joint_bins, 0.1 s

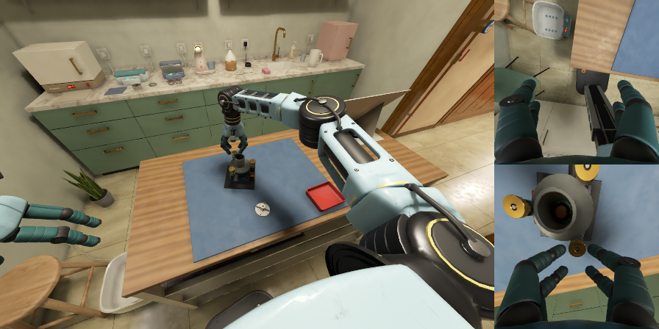R joints 94 27 -106 51 -78 81 138, 618 -244 119, 0 0 -100, 42 91 0, 29, tips 19 -23 131, 19 23 131, -19 21 131, -19 -21 131. L joints 129 63 -103 126 -63 98 -27, 352 213 295, 0 0 -100, 0 -100 0, 112, tips 19 66 131, 19 -66 131, -19 -66 131, -19 66 131. Torso joints 744. Base. Head -28 47. Camera 125 -37 584, 60 -33 -73, -47 -88 0

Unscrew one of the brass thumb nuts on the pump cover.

128 129 127 129 128 128 147 67 128 128 128 128 128 128 128 128 128 128 128 128 128 128 128 128 128 128 128 255 128 128 128 128 128 128 128 128 128 128 128 128 128 128 128 128 128 128
